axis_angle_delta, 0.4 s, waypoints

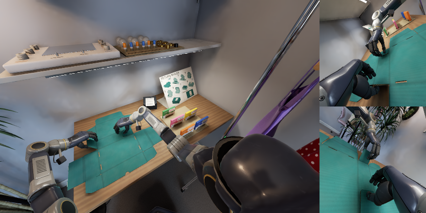R 638 -51 33, 14 31 -94, 38 86 34, 26, tips 15 27 124, 21 67 125, 4 67 125, -12 68 122, -28 70 109. L 638 124 47, 14 -31 -94, -39 86 -34, 27, tips 14 -25 125, 21 -67 125, 4 -68 126, -12 -68 122, -28 -70 109. Base. Camera 108 -44 651, 66 -40 -64, -52 -86 0

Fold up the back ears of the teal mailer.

right position: -0.2 0.1 -0.8; rotation: 0.38 -0.90 0.23 0.1; gripper: 2.6; thumb: 0.0 -0.1 0.0; index: 0.0 0.0 0.0; middle: 0.0 -0.1 0.0; little: 0.0 0.1 0.0
left position: 0.2 -3.6 1.0; rotation: 0.06 0.80 -0.60 0.1; gripper: 2.5; thumb: 0.0 -0.2 0.0; index: 0.0 0.0 0.0; middle: 0.0 0.0 0.0; little: 0.0 0.0 0.0
base: 0.0 0.0 0.0
